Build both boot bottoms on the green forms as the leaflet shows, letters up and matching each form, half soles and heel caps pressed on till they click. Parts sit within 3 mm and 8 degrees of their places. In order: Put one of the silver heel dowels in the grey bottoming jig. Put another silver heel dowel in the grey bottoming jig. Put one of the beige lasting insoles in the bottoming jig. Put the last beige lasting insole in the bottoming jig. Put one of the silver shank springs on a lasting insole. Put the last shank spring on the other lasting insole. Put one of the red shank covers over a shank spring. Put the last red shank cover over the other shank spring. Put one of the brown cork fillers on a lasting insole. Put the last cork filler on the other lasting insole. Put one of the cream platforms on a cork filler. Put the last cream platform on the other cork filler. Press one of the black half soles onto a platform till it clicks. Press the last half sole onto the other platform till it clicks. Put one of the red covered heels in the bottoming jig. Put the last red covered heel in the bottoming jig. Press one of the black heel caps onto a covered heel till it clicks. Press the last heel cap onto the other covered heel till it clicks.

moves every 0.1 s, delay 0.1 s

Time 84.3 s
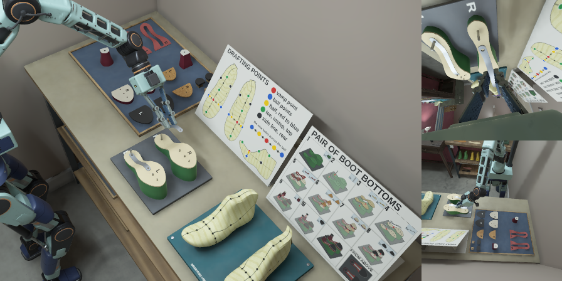C551 R469794503544569443577503564014e377688518

R500516493
R501511497
R500506499
hold
hold
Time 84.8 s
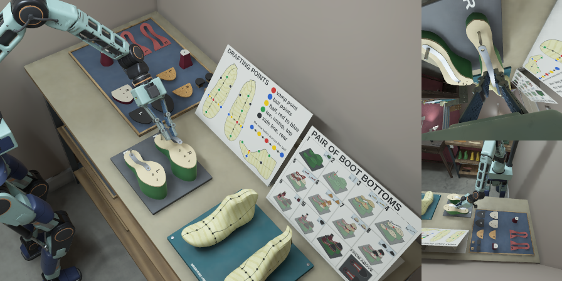C551 R470801499545567441579501561014e380692519

hold
R500500500500500499500
hold
R500499501500500500500
hold
R500500500
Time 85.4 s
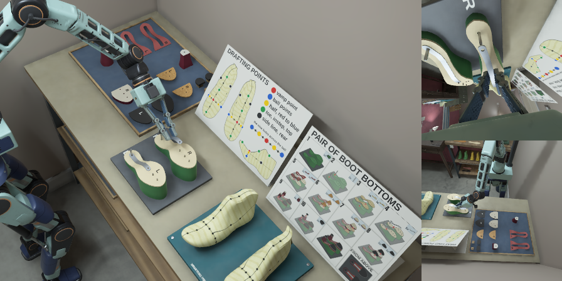C551 R469801499545567441579500561014e380692519

hold
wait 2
R499503499
R498506499500501501500
R499507499
R500507500
